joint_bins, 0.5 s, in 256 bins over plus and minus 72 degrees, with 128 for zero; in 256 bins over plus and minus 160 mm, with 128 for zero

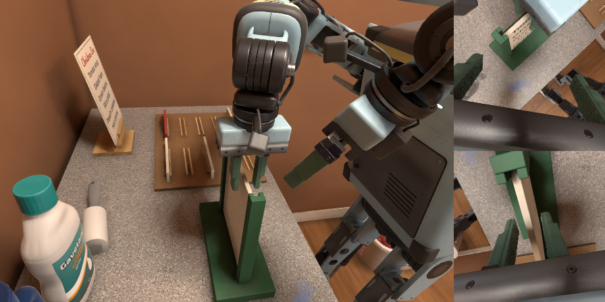R joints 125 -7 -108 65 -59 83 156, 467 86 225, -1 0 -100, 100 -1 -1, 30. L joints -21 130 53 122 124 -56 3, 394 166 325, 27 -39 -88, -82 -58 1, 110. Torso joints 504. Base. Camera 604 456 550, -21 -80 -56, -98 21 7

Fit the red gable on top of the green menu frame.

138 149 131 146 130 134 125 69 128 128 128 128 128 128 128 255 128 128 128 128
